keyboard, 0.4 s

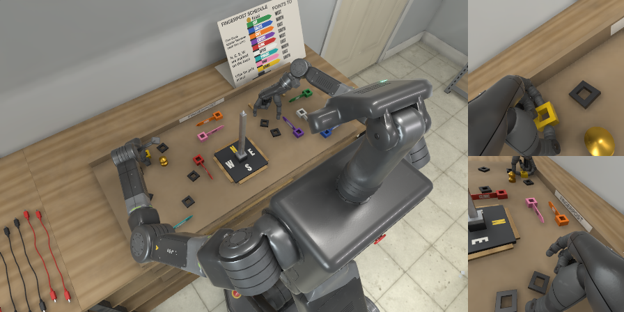R 138 935 786, -7 90 -43, -99 0 16, 54, tips 16 -2 124, 15 91 125, 6 44 74, -10 40 66, -21 39 59. L -332 988 619, 19 98 9, 46 0 -89, 18, tips 17 -23 106, 17 -70 108, 6 -43 74, -10 -40 66, -21 -39 59. Base. Camera 1004, 1 85 53, 100 -1 0

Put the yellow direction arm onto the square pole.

R> f7 x24 thumb 0 14 -18 index 1 -12 -17 L> x4 thumb 0 -2 -1 index 0 4 -2 middle 0 0 -1 ring 0 0 -1 little 0 0 -1
